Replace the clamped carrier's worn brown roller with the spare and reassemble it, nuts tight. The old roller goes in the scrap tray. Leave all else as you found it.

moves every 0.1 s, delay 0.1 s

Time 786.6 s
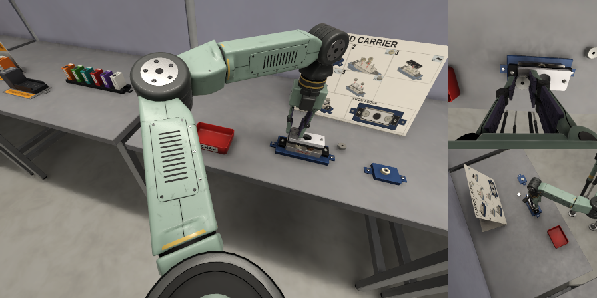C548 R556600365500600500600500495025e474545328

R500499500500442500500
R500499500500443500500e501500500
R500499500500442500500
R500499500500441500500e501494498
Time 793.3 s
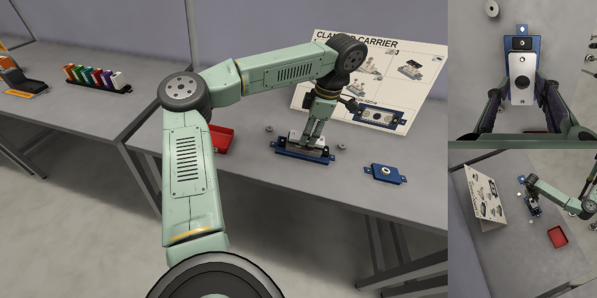C548 R566603362500600500468500405045e482555333

R500482501
R501486505
R502494510
R504502523
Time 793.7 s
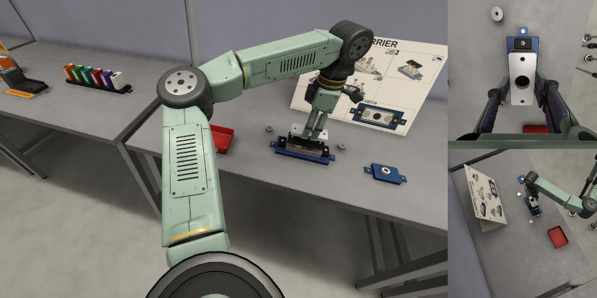C548 R567597363500600500468500405045e483553333

R507508537
R508520545
R508531543
R506536534
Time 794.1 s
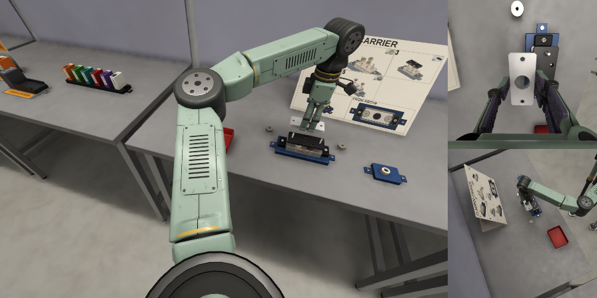C548 R569603379500600499468499405045e493557335

R504534522
R502526511
R501519504
R500511500
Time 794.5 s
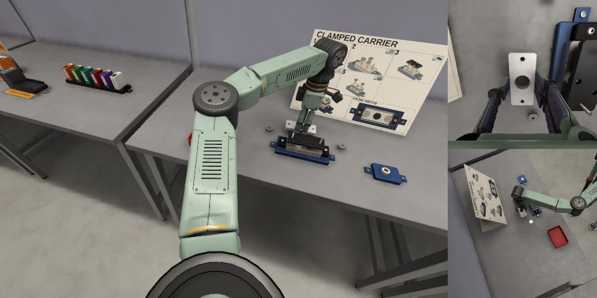C548 R571616387500600500468500405045e496563336

R500506500
hold
R500501500500500500514
hold
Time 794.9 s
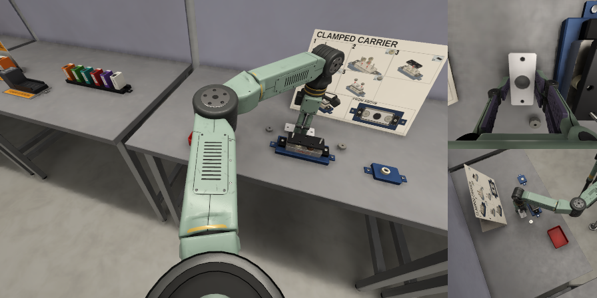C548 R571618387500600500468500405045e496564337

hold
hold
hold
hold
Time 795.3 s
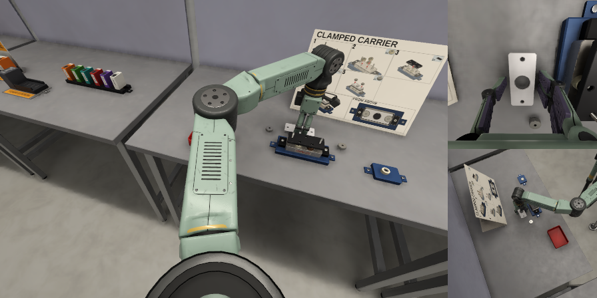C548 R571618387500600500468500405059e496564337

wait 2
R500493500
R500484500500500500503
R500472498
R499466493
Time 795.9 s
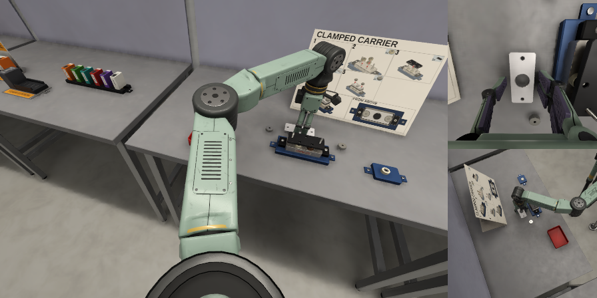C548 R571614387500600500468500405062e496561336

R497470481
R494481468
R492492459
R492498455
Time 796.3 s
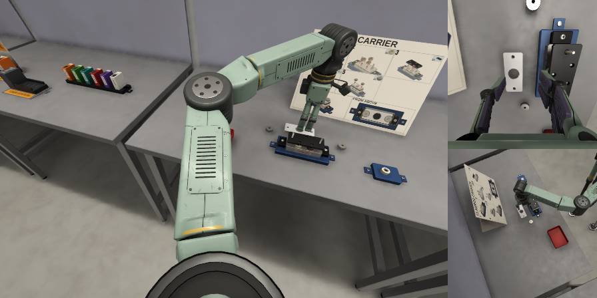C548 R569603377500600501468501405062e489556334

R493500461
R495501472
R497504486
R499508495
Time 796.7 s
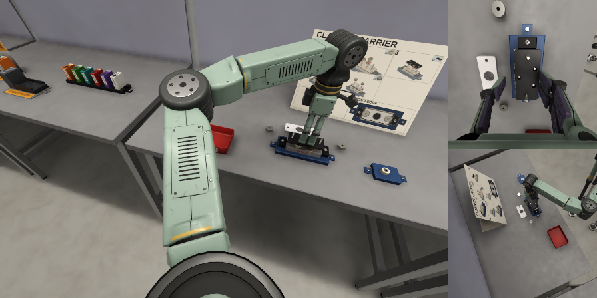C548 R567603363500600501468501405062e482555333

R500509499
R500508499
hold
R500502500
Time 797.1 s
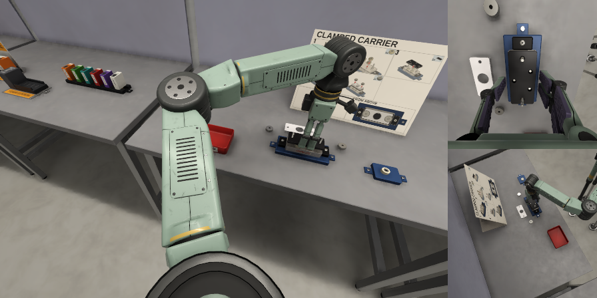C548 R566606362500600500468500405062e481556333

hold
R500501500500500500460
R500501500500500500460
R500501500500500500460
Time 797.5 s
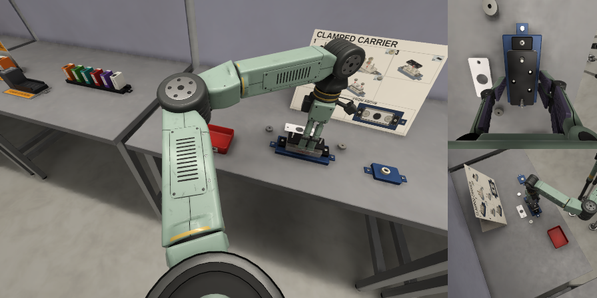C548 R566607362500600500468500405056e481556333

R500500500500500500460
R500500500500500500460
R500500500500500500490
R500500500500500500490
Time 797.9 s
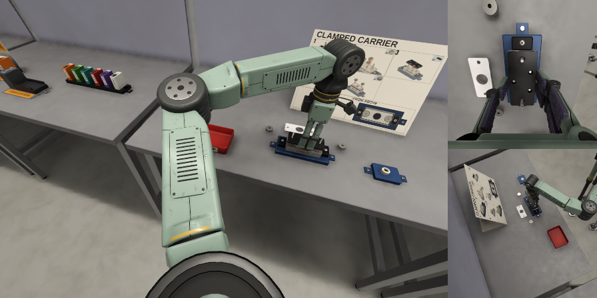C548 R566607362500600500468500405049e481556333

R500500500500500500490
hold
hold
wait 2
R500495500
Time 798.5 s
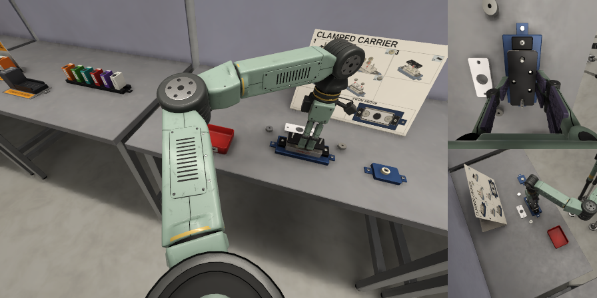C548 R566607362500600500468500405049e481556333

R500490500
R500482500
R500478500
R500481498
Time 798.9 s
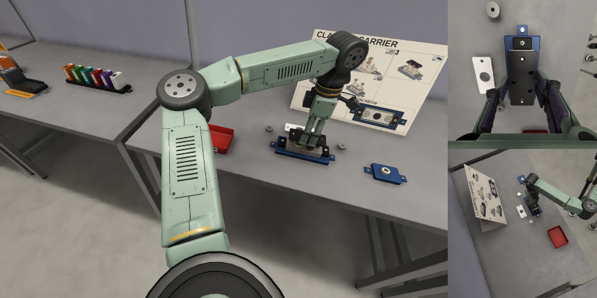C548 R566600362500600500468500405049e482553333

R498491495
R494499484
R490504472
R486514461e477506496
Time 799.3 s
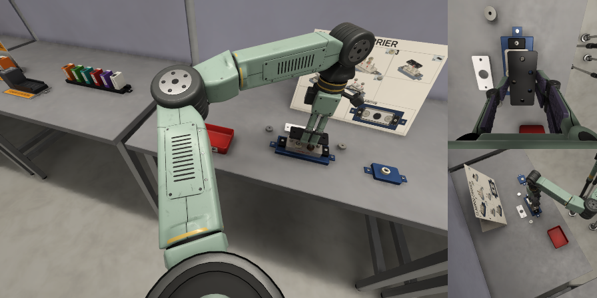C548 R564599355500600500468501405049e478552331

R484526457e475514497
R487533464e480516498
R491534474
R495530485
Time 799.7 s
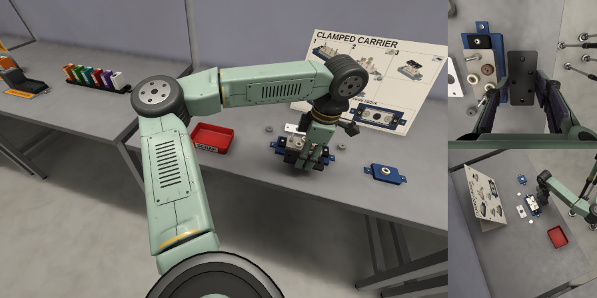C548 R559611341500600501468501405049e469558330

R498523494
R499514499
R499507500
R500503500
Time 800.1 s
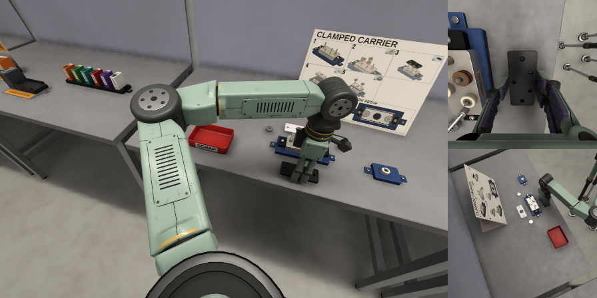C548 R558618339500600500468500405049e468561331

R500502500500500500514
hold
hold
hold
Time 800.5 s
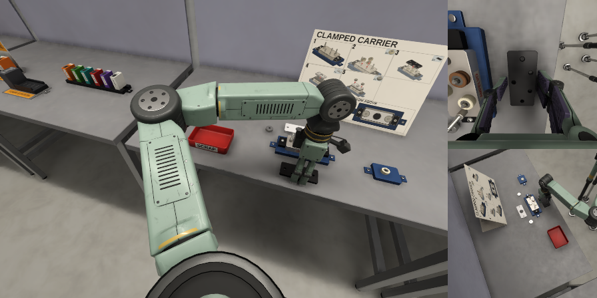C548 R558619339500600500468500405064e468561331

hold
hold
R500493500500500500465
R501484500
R502473503500501500500
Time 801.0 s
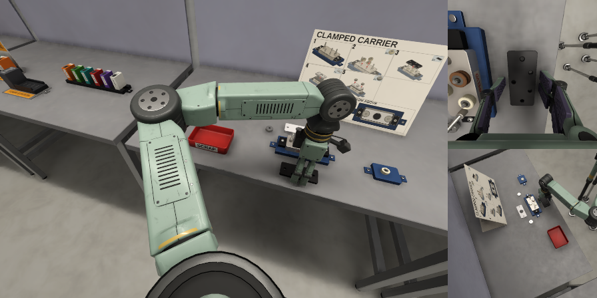C548 R558617339501600500468500405060e468560331

R506467509500503500500
R513472520500507500500
R520481531500510501500
R522492534500511501500
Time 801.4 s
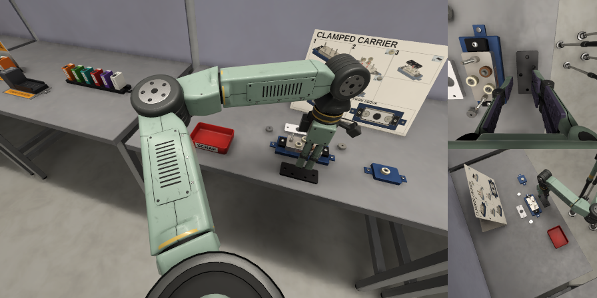C548 R562605345501600500462500408028e475555332

R520498531500510500500
R514502522501508500500
R508506513501505500500
R504511506
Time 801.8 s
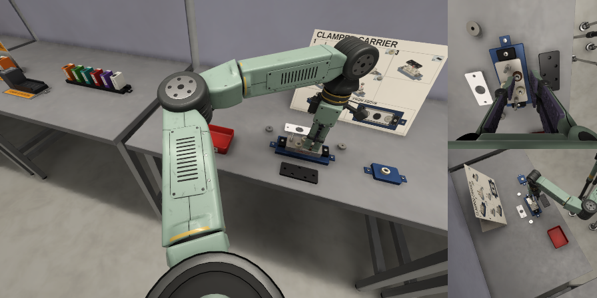C548 R569604356499600500450499413028e483556334

R502514502
R500512500
R500507500
hold
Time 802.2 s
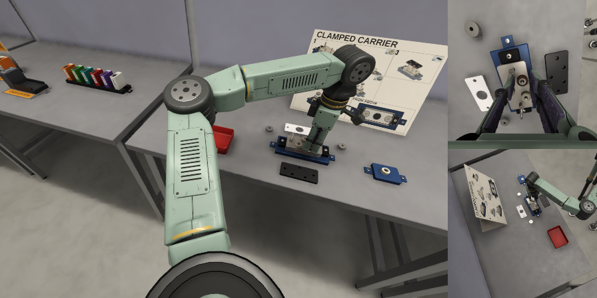C548 R570609357500600500449500414028e483558334

hold
R500500500500500500471
hold
hold
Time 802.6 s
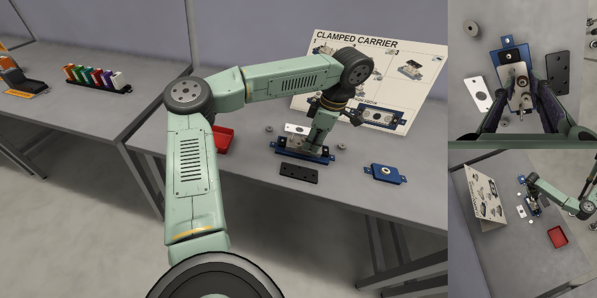C548 R570609357500600500449500414024e483559334

hold
hold
hold
hold
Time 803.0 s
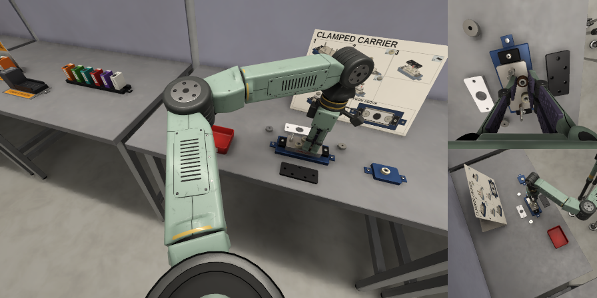C548 R570609357500600500449500414020e483559334

hold
hold
hold
R500496500
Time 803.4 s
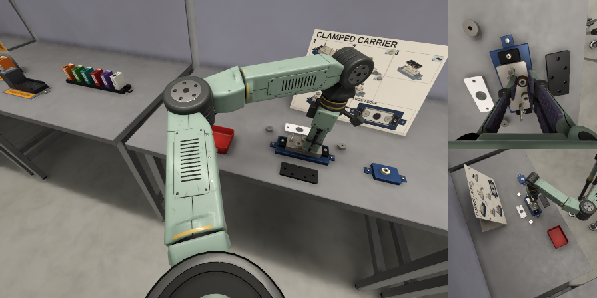C548 R570609357500600500449500414019e483559334

R500490500
R499481500
R497475500500501500500
R488477502500504500500
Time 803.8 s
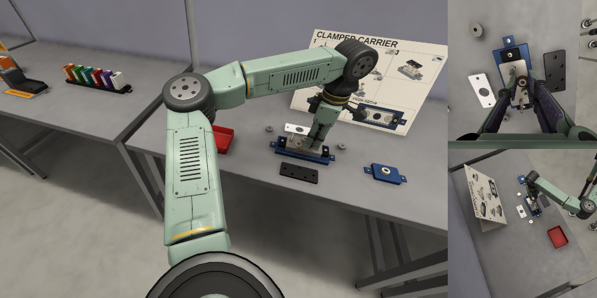C548 R569602357500600500449500414019e483555334

R477485505500508500500
R461494509500513500500
R446501512500518500500
R438504513500520500500e449500482
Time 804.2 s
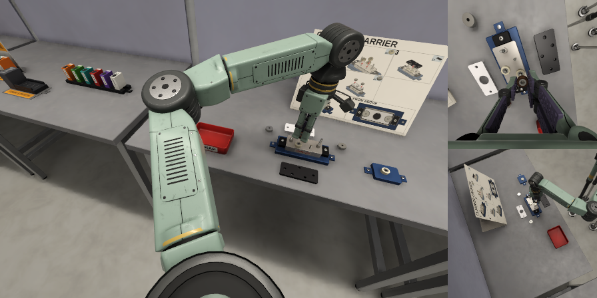C548 R554599361500600501434501425019e470555330

R436506513499521500500e450499478
R435507514499522500500
R434507514500523501500
R432507515500523501500e459498472
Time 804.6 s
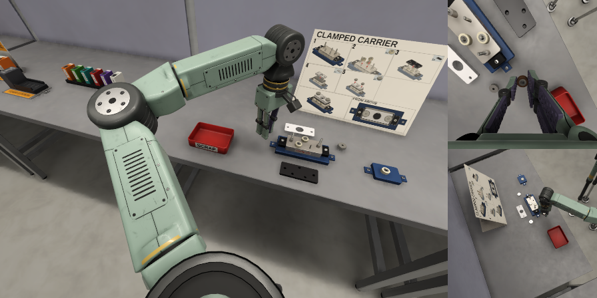C548 R526601366501600500413501450019e449558320

R435505514500522501500e465495472
R436504513500521501500
R442504512500520500500
R454503510500516500500
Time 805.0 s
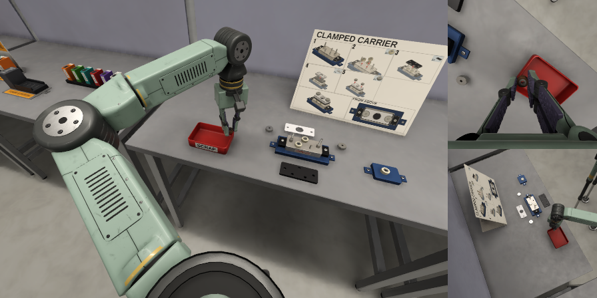C548 R499603372501600500402501478019e436559310

R467502507500512501500
R482501504500507501500
R491501502
R497500501
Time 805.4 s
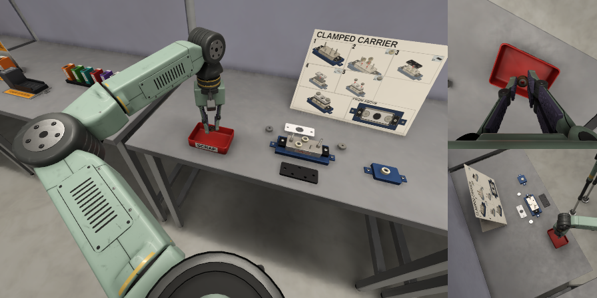C548 R490604374500600500401500490019e432560306

hold
hold
R501500500500501500500
hold
hold
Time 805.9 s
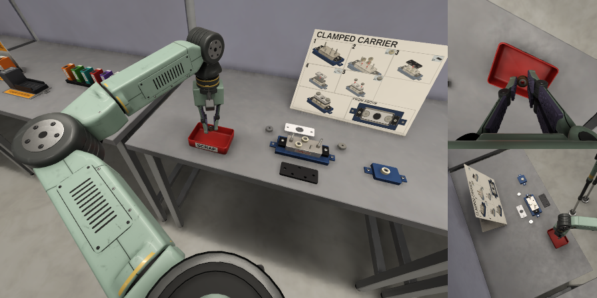C548 R489604374500600500400500491019e432560306

R500507500
R500515500
R500523500
R500526500
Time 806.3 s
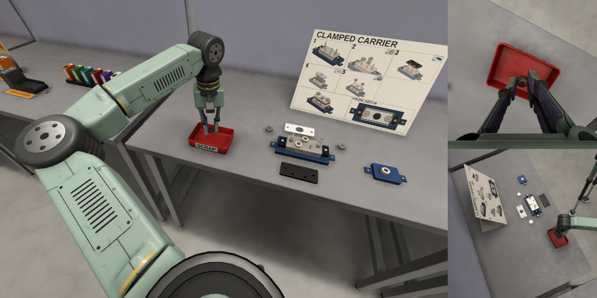C548 R490608374500600500400500491019e432563306

R500523500
R500517500
R500509500
R499504500
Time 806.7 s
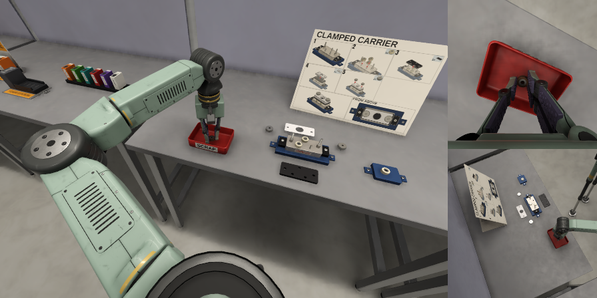C548 R490617374500600499400500491019e431567306

hold
R500501500500500500510
hold
hold
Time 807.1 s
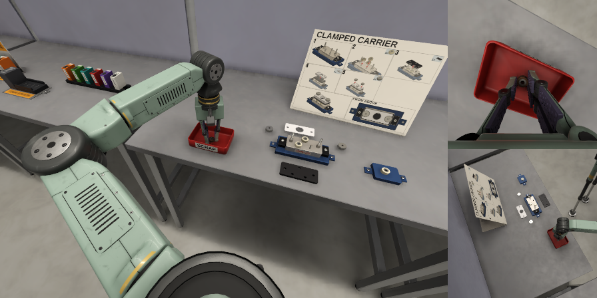C548 R489617374500600500400500491021e431567306

R500500500
hold
hold
R500493500
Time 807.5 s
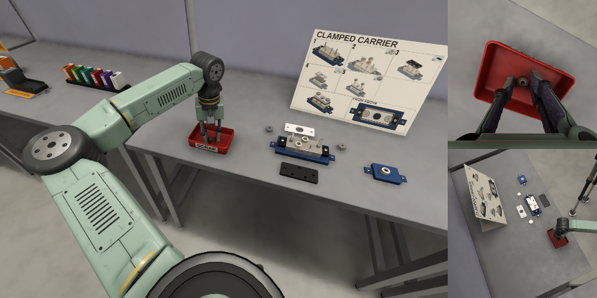C548 R490617374500600500400500491030e431567306

R501484500500499500506
R504470499
R510461497500498500500
R524463493500495500500e513465504
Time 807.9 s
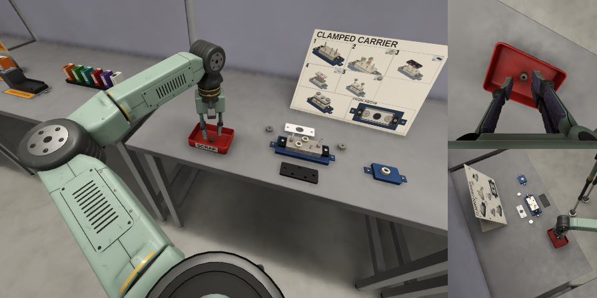C548 R491606374500600500401500489036e432561307

R538471489500492500500e518464507
R551483486500490500500e523476514
R561494484500488500500
R567499482500487500500e533493525
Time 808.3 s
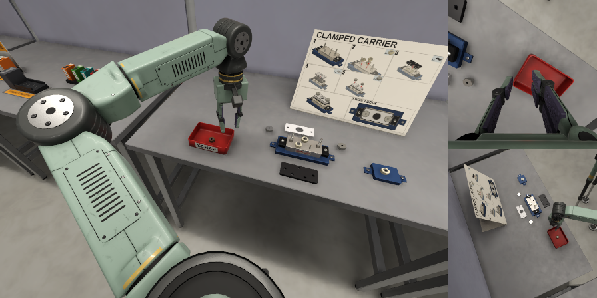C548 R512598368500600500403500475036e442550312

R566500482500487500500e536497526
R565500482500487499500
R566500482500486499500
R566500482500486499500
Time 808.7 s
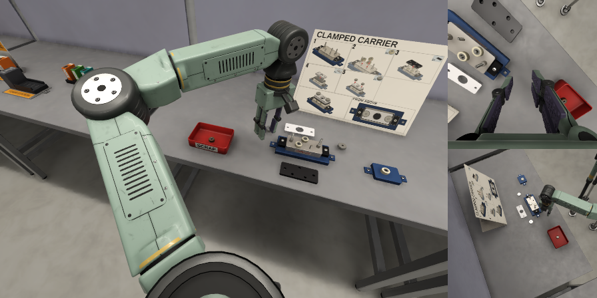C548 R540598360500600500410500456036e458547322

R566500482500486500500
R565500482500487500500
R566500482500487499500
R566501482500487499500
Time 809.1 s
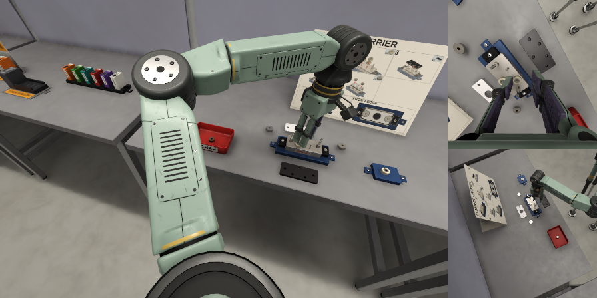C548 R568598353499600500421499439036e481544329

R566502483500486499500e558504509
R566507483501486499500e559508506
R565514483501487499500e559508501
R565518482500487499500
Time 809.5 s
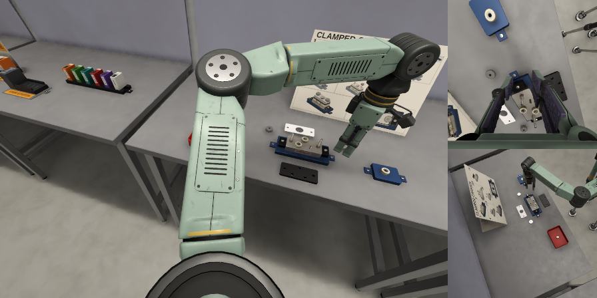C548 R596601345499600500434499425036e507546332

R562518483500487499500
R552516486501489499500
R540513490501492499500
R526508494501495499500
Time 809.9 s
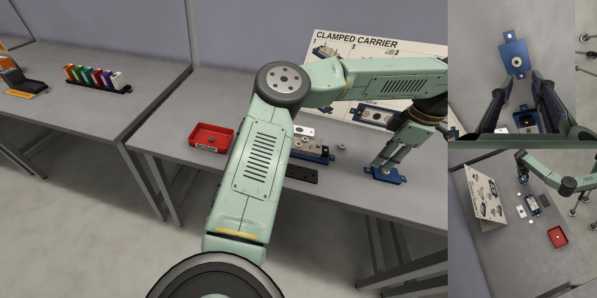C548 R618608339499600500447499415036e529550328

R514505497
R506502500500499499500
hold
R501500501
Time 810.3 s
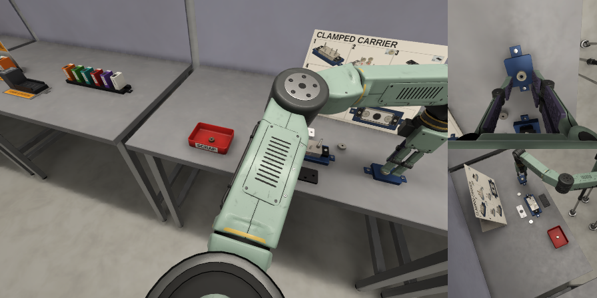C548 R622609338500600500449500414036e533551327

hold
R500500500
hold
R500501500
R501506500
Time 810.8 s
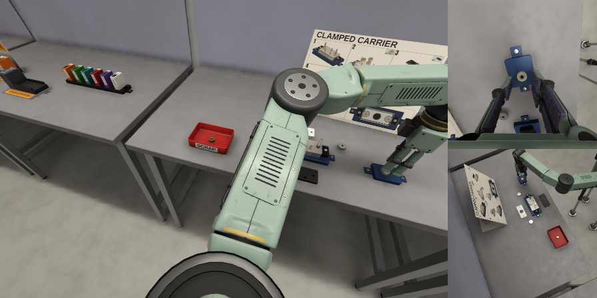C548 R622609338500600500449500414036e532551327

R501512501
R501516501
R500514500
R500509499
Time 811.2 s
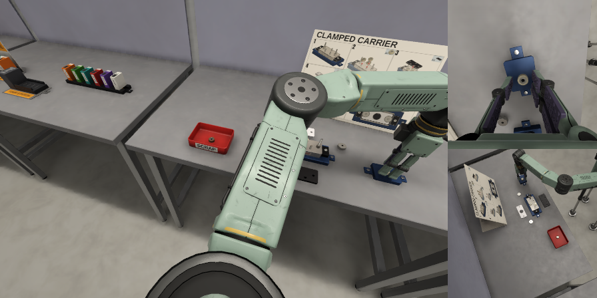C548 R623615338500600500449500414036e533554327

hold
R500501500
R500500500500500500464
hold
